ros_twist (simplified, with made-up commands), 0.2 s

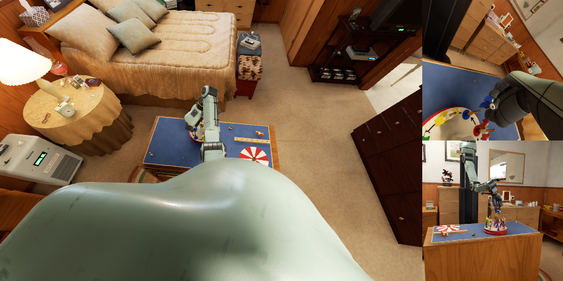R 518 316 952, 11 16 -98, -90 44 -3, 11, tips 20 41 149, 30 73 150, 8 71 150, -14 51 67. Base. Head 21 62. Camera 69 24 1726, 45 17 -88, 37 -93 0

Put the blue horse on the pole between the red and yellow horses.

twist: {linear: {x: 0.007, y: 0.001, z: -0.066}, angular: {x: -0.02, y: 0.00, z: -0.04}}
gripper: {position: 0.000}
thumb: {thumb_x: 0.000, thumb_y: 0.000, thumb_z: 0.000}
index: {index_x: 0.000, index_y: 0.000, index_z: 0.000}
middle: {middle_x: 0.000, middle_y: 0.000, middle_z: 0.000}
ring: {ring_x: 0.000, ring_y: 0.000, ring_z: 0.000}
cmd_vel: {linear: {x: 0.000, y: 0.000}, angular: {z: 0.00}}
head: {pan: 0.00, tilt: 0.00}
